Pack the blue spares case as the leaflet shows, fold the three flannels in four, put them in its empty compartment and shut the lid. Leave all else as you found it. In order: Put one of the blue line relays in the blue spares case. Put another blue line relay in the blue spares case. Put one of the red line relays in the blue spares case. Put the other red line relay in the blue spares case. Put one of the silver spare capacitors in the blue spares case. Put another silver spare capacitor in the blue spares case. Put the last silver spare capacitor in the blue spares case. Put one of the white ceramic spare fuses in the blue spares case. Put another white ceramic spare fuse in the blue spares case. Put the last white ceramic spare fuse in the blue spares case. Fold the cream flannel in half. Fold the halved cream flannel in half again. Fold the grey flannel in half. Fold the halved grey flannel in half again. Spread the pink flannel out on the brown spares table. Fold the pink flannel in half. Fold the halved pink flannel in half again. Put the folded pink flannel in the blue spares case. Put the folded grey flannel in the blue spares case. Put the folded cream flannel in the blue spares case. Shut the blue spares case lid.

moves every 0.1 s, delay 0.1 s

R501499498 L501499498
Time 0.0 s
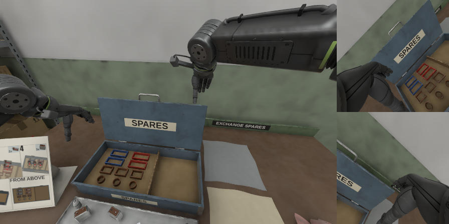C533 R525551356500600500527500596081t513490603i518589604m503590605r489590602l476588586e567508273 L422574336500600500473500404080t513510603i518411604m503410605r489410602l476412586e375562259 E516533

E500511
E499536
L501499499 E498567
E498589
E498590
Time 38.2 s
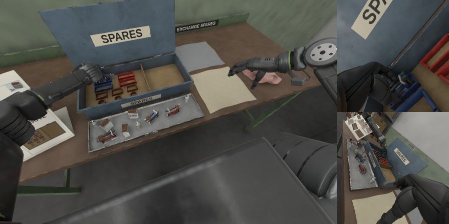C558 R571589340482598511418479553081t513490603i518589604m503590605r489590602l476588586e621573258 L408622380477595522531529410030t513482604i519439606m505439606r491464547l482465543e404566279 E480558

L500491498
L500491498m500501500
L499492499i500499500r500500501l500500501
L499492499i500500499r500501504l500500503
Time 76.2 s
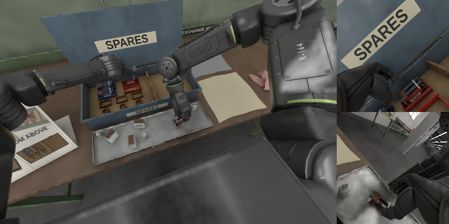C558 R514615319497600504547505412044t513511605i520567606m506568605r491534556l482533550e563531327 L443612376497597524526524407032t513483605i520438606m505438606r492467555l482467550e408553283 E480558

R500502498 L497487478497513501500e480484486
R500502498 L497483471496517501500e475478481
R500503498 L496481466495520501500e473477478
R500503498 L496479463494522501500e472475474
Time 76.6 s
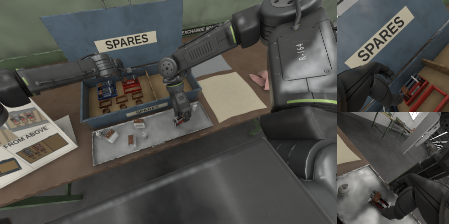C558 R514616319497600504547505412044t513511605i520567606m506568605r491534556l482533550e563531327 L443608371499598522515522404039t513486604i520435606m505435606r492467555l482467550e403548280 E480558

R500504499 L496478462494523502500e474475473
R500504499 L496478461494524502500e476476472
R500504499 L495480460493524502500
R501504498500499500500 L496483461494524501500
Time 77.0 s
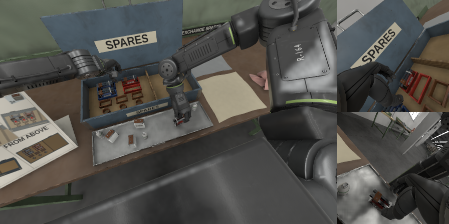C558 R514617319497600504547505412044t513511605i520567606m506568605r491534556l482533550e562532327 L441601359502599516490516402039t513486604i520435606m505435606r492467555l482467550e394540271 E480558

R501504498 L496488466495524501500
R501504498 L497493471497524501500
R500503499 L497497475498525501500
R500503499 L498498477499525501500
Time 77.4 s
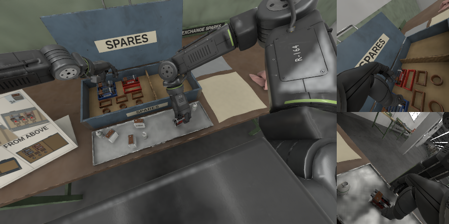C558 R514619319497600504547505412044t513511605i520567606m506568605r491534556l482533550e562533328 L440597347504599510460510409039t513486604i520435606m505435606r492467555l482467550e387536261 E480558

R500504499 L498500477499525501500
R500504499 L498500477499524500500
R501504499 L498501476499524500500
R501504499 L498501476499524500500e491514488
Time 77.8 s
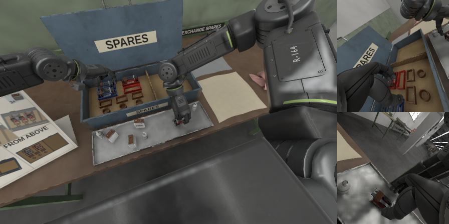C558 R514620319497600504547505412044t513511605i520567606m506568605r491534556l482533550e562534328 L439597339505600507437509423039t513486604i520435606m505435606r492467555l482467550e383540256 E480558

R501504498 L497501475499525501500
R501504498 L497501475499525501500
R501504499 L498501476500525501500
R501504499 L498501476500524501500
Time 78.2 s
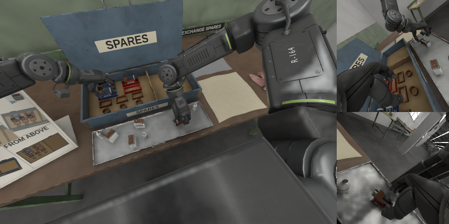C558 R515622319497600504547505412044t513511605i520567606m506568605r491534556l482533550e561535328 L438598331506600505418508443039t513486604i520435606m505435606r492467555l482467550e380544253 E480558

R500504499 L498501476499524501500
R500504499 L497501476499524501500
R500504499 L497501477499524501500
R501504499 L498501479499524501500e501503502
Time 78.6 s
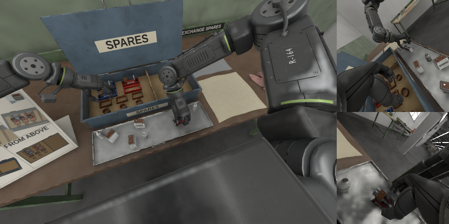C558 R515623319497600504548505412044t513511605i520567606m506568605r491534556l482533550e561536328 L437598324506600503407507464039t513486604i520435606m505435606r492467555l482467550e379547251 E480558

R501504499 L499502481499524501500
R501504499 L500502482499524501500
R501504500e494501501 L500504481499524501500
R500504499 L501507477499524500500
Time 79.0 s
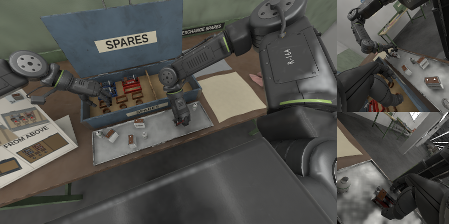C558 R515624319497600504547505412044t513511605i520567606m506568605r491534556l482533550e561536329 L437599318506600501401506491039t513486604i520435606m505435606r492467555l482467550e380548252 E480558

R500503499 L502513471499524500500
R500503499 L504517468500524500500
R501503499 L505520469500524500500
R501504499 L506519473500523500500e502504504
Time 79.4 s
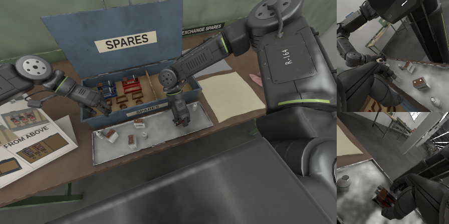C558 R515626319497600504547505412044t513511605i520567606m506568605r491534556l482533550e560536329 L437602310505600499402505518039t513486604i520435606m505435606r492467555l482467550e380551252 E480558

R501504499 L506517478499521500500e503497507
L505513482499517501500e503493507
R501502499 L504510486500513500500e503494507
L503506490500508500500e502497505
